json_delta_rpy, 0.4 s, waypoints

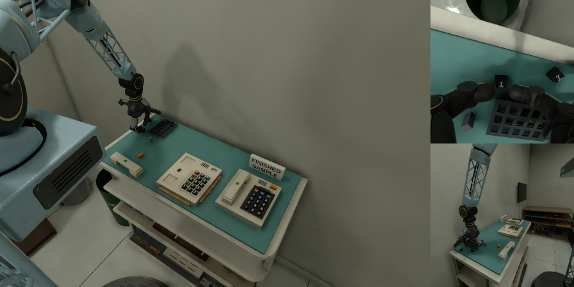R 747 259 41, 6 1 -100, 100 3 6, 18, tips 0 -22 158, 30 125 157, 0 20 161, -30 125 157. Base. Camera -98 -452 896, 69 25 -68, 37 -93 3

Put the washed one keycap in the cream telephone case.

{"arm": {"position": {"x": 0.3, "y": 0.2, "z": -11.9}, "rotation": {"roll": 0.0, "pitch": -0.1, "yaw": 0.1}, "thumb": {"thumb_x": 0.0, "thumb_y": 0.1, "thumb_z": 0.0}, "index": {"index_x": 0.0, "index_y": -0.2, "index_z": 0.7}, "middle": {"middle_x": 0.0, "middle_y": -0.7, "middle_z": -0.1}, "ring": {"ring_x": 0.0, "ring_y": 0.0, "ring_z": -0.7}}}
